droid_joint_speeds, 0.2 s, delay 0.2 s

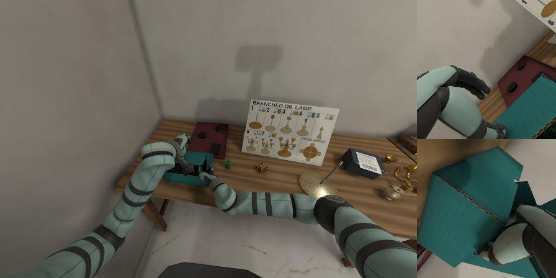R joints 56 26 -84 93 -25 -57 38, 526 50 85, 98 -6 -19, 7 100 3, 0, tips 12 36 104, 19 45 105, 3 47 103. L joints 30 18 -18 128 36 -110 64, 498 136 214, 37 -2 -93, -93 7 -37, 49, tips 10 -11 104, 17 -73 105, 4 -73 105. Torso joints 276. Base. Head 5 37. Camera 127 9 612, 74 8 -67, 9 -100 -1

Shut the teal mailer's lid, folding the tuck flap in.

[0.00, 0.00, 0.00, -0.01, 0.00, 0.01, 0.00, 1.00, 0.002, 0.005, -0.002, 0.000, 0.005, 0.003, 0.000, 0.000, 0.000, -0.07, 0.05, -0.10, -0.21, -0.17, 0.31, -0.04, 0.25, 0.003, 0.007, -0.001, 0.000, 0.000, 0.000, 0.000, 0.000, 0.000, 0.000, 0.000, 0.000, 0.00, 0.00, 0.00]
